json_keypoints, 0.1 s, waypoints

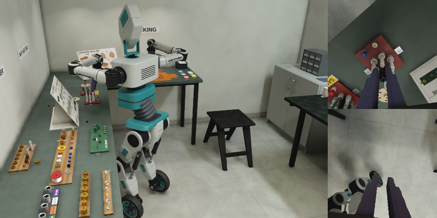R 242 -498 182, -6 6 -100, -70 -71 0, 19. L 486 -14 124, 24 7 -97, -26 97 0, 14. Base. Camera -1164 1577 899, 48 -78 -39, -85 -53 1
{"right": {"points": [249.4, -504.7, 301.8, 256.1, -483.7, 182.2, 228.7, -511.3, 182.2]}, "left": {"points": [457.5, -22.1, 240.7, 481.6, 2.3, 124.5, 490.4, -30.5, 124.4]}, "base": [0.0, 0.0, 0.000]}

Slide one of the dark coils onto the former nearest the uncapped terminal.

{"right": {"points": [249.3, -504.5, 302.0, 256.2, -483.6, 182.4, 228.8, -511.2, 182.3]}, "left": {"points": [458.9, -21.6, 221.3, 483.2, 2.1, 105.0, 491.6, -29.3, 104.9]}, "base": [-0.2, 0.0, 0.000]}
